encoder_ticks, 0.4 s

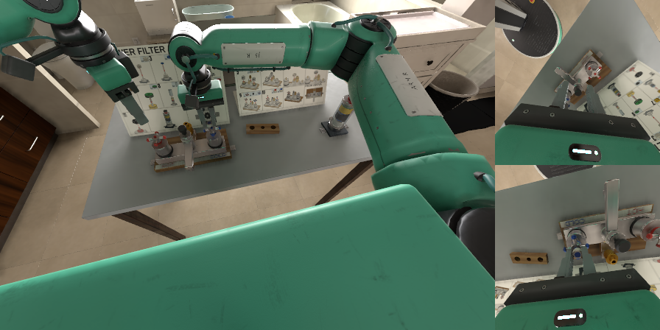R joints 97 18 -90 99 -84 92 -98, 535 9 153, 0 -1 -100, 1 100 -1, 18. L joints 108 43 -84 116 109 -100 16, 477 159 265, 1 0 -100, 86 51 1, 35. Torso joints 598. Base. Camera 123 -15 525, 52 -13 -85, -24 -97 0
3148,2249,1027,3173,1096,3094,933,18,3271,2534,1095,3369,3287,913,2232,35,598,0,0,2048

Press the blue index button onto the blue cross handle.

3148,2251,1027,3175,1096,3094,932,0,3272,2532,1096,3369,3288,912,2233,35,598,0,0,2048
